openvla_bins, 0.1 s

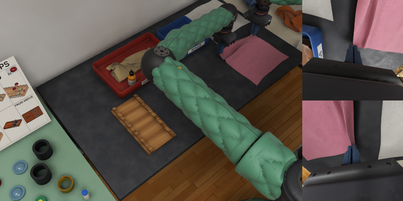R 516 -342 1560, 2 61 80, -62 -62 48, 3. L 327 -238 1477, 3 62 78, 63 60 -50, 2. Base. Camera 1091, 0 -59 -81

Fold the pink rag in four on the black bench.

129 127 124 127 129 128 10 129 127 123 128 128 128 7 128 128 128
